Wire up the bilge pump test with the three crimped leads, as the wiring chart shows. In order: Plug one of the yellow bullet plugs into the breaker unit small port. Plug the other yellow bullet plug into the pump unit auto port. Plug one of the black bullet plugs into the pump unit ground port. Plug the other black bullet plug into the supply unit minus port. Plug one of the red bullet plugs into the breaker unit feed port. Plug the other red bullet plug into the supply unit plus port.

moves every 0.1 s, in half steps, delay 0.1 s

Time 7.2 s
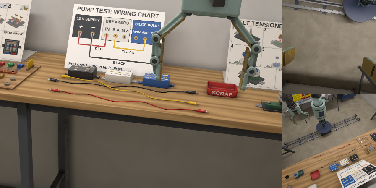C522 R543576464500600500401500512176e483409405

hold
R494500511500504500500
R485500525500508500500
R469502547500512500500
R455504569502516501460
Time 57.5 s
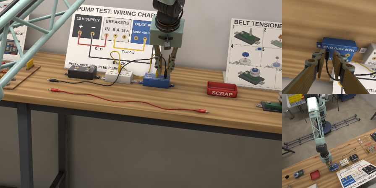C522 R533623636505588548401497516023e492492500

R456456474479522525500
R444464479476522526500
R434468482476522528500
R425476485476524528500
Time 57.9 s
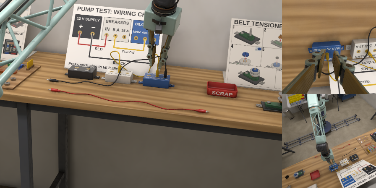C522 R522615632495594535407483533023e489490500

R420480487478524528513
R413484489478522528500
R410488492477522530500
R402496496477522530500
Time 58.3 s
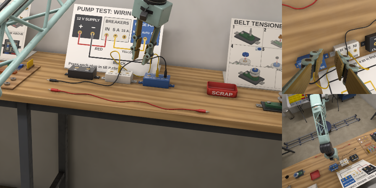C522 R505611630483596522419473551036e485495503

R400500496477522530500
R398502497477524530500
R395506498477524530500
R394510500479522531500
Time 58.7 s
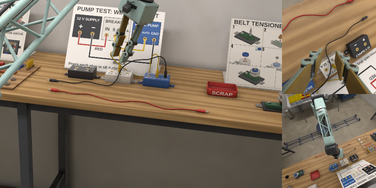C522 R484611629468594512435468569036e480503508

R396514501479522531500
R399520504479524531500
R399524504479524531500
R402526503478522533500
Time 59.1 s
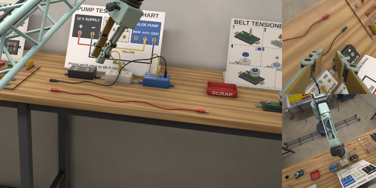C522 R463614630452588506454469583036e476514513

R408528504478522533500
R416534505479524531500
R420536505479524531500
R428538505479524531500
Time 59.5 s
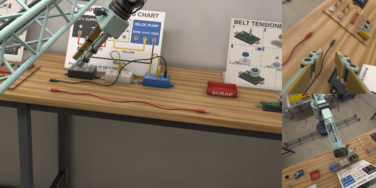C522 R445620631437577503474476593036e474526517

R435542505479524531500
R446542503481524531500
R456542504481526531500
R472540503479526531500
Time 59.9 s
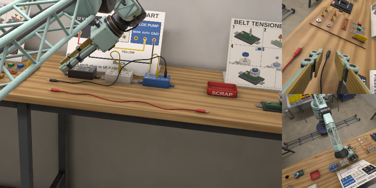C522 R434628632423564504494487599036e474538519

R480534502480524529500
R490524503485520525500
R496514501490514518500
R498506499494508511500
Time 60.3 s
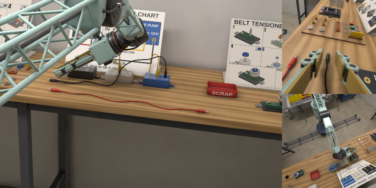C522 R431634632415552509509499600036e477545519

R500502500
hold
hold
R489514501
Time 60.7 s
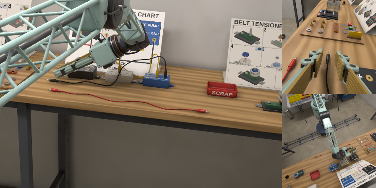C522 R431634632414550509511500599036e478546519

R478526501
R474530502
R480522502500502500500
R487514500
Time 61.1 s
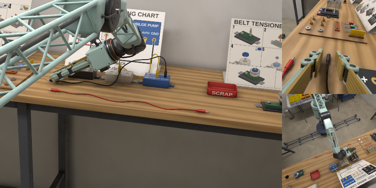C522 R427639633414550509511500599036e475549519

R492510499
hold
hold
R500502500500500500490
R499502502500500500490
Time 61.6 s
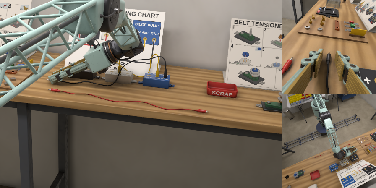C522 R426640632414550510511500599036e475548520

R499502502500500500490
R500502500500500500475
hold
hold
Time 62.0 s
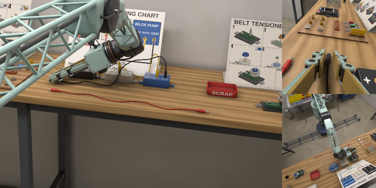C522 R426640633414550510511500599011e475549520

hold
hold
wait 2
R500490500
R500476500501498496500
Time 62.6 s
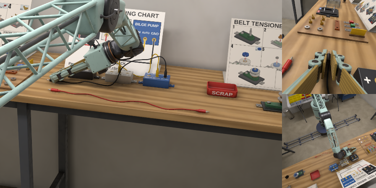C522 R426640633414550510511500599010e475548520

R501454503508490488500
R503440503515482480500
R507434504517478474500
R509438505518476472500
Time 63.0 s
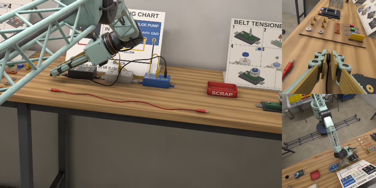C522 R426630633418556507503492600010e472539519

R515444507520476473500
R517448506519476475500
R519452506519478475500
R520458509520478473500
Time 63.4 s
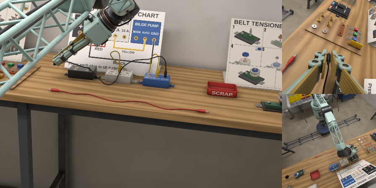C522 R430619634429570503484479597010e468530519

R522462510520476473500
R525466508520476473500
R527472509520476473500
R527476509522478474500
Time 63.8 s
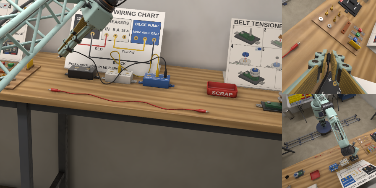C522 R434611636442581503464471588010e464523518

R528480512522478474500
R528486512520478471500
R529490514520478471500
R527494513520478471500
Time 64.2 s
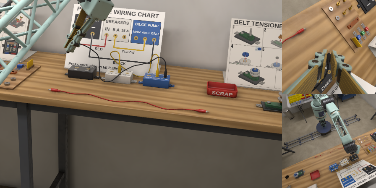C522 R440607638457590508444467576010e460513516

R529498514522478472500
R526504515522478472500
R526508515520478471500
R524512517520478471500
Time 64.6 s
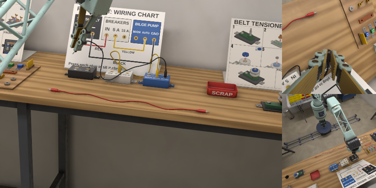C522 R446607641471595515427468560010e456503513

R524516517522478472500
R521522518522478472500
R518526517522478472500
R515532518522480472500
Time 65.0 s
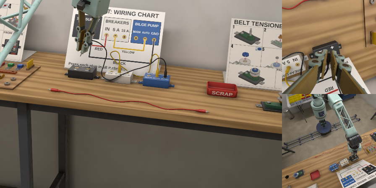C522 R451611645486596526413476542010e452496510

R513536519522480472500
R511536518522478472500
R506538515522478472500
R502532511522480474500
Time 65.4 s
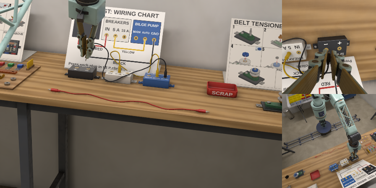C522 R454618649498592538404488525010e448491509

R497524508518482479500
R497516503512488483500
R498510499507494492500
hold
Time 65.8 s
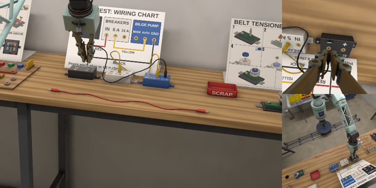C522 R453622650506587549401500513010e444488507

hold
R500500500
hold
hold
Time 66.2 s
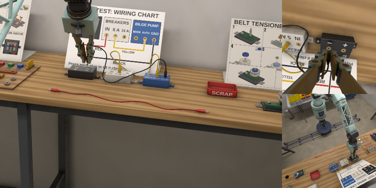C522 R453623650506587549401500512010e445488507

R502502501
hold
hold
hold
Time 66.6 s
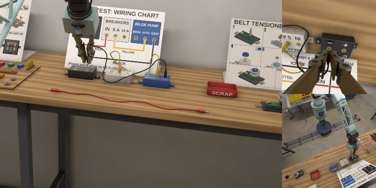C522 R454623650506587549401500512010e445489508

R503506499501500498500
R503514499503500499500
R502516501
R500514500
R500512500
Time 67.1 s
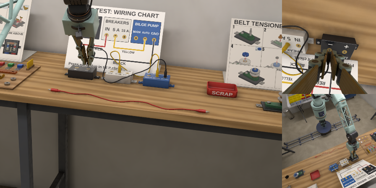C522 R454625650506586550401500512010e445490508

R500510500
R500506500
hold
hold
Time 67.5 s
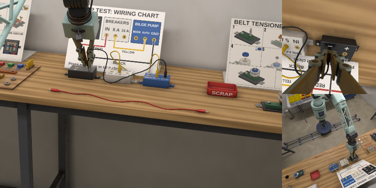C522 R454627650506586551401500512010e445490508

R501506498
R501514498
R501518498
R501522498
R501522498
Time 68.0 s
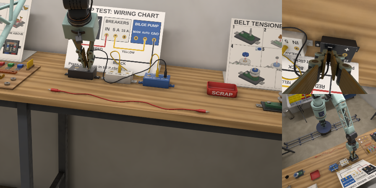C522 R454629650506586551401500512010e445491509

R499526497
R499530496
R499534496
hold
